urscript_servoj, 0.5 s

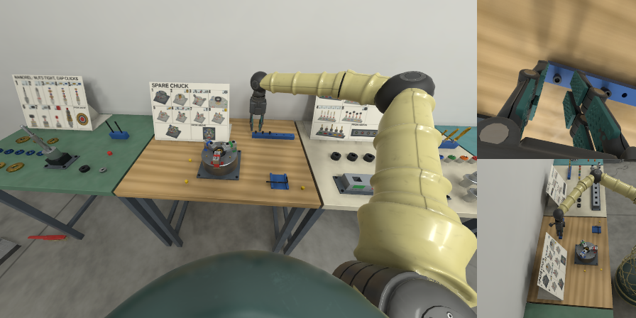R joints 110 46 65 89 -76 -80 57, 830 -309 934, 0 0 -100, -32 -95 0, 32. Torso joints 575. Base. Head -15 45. Camera 129 -22 1426, 68 -18 -71, -26 -97 0
servoj([1.9210, 0.8082, 1.1298, 1.5531, -1.3296, -1.3967, 0.9943])
rq_move(183)
set_torso([0.575])
set_base([0.000, 0.000, 0.0000])
set_head([-0.2611, 0.7847])

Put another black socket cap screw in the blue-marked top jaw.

servoj([1.9164, 0.8115, 1.1231, 1.5596, -1.3335, -1.3856, 0.9967])
rq_move(210)
set_base([0.000, 0.000, 0.0001])
set_head([-0.2593, 0.7842])
